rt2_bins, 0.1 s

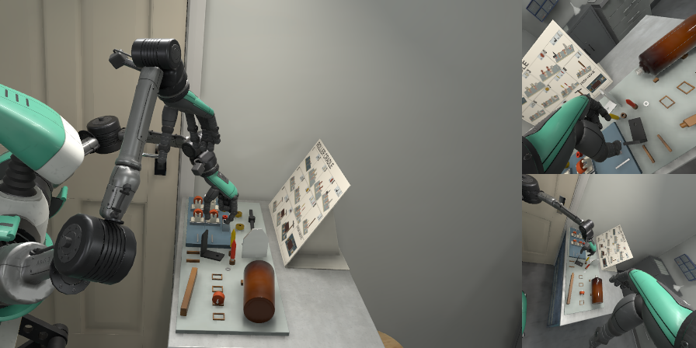R 404 -169 1305, 0 -1 -100, 70 71 -1, 96, tips 15 -12 123, 21 106 124, 4 106 125, -13 107 122, -28 104 102. L 568 182 984, -13 8 -99, -96 23 15, 26, tips 16 -18 124, 15 -75 125, 7 -43 74, -10 -40 66, -22 -39 59. Base. Camera 260 -1162 1648, 28 89 -35, 96 -26 10

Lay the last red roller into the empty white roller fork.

0 128 128 128 128 128 128 0 128 128 128 128 128 128 128 128 128 128 128 128 128 128 128 125 110 128 129 125 125 186 128 128 128 128 128 128 128 128 128 128 128 128 128 128 128 128 128 128
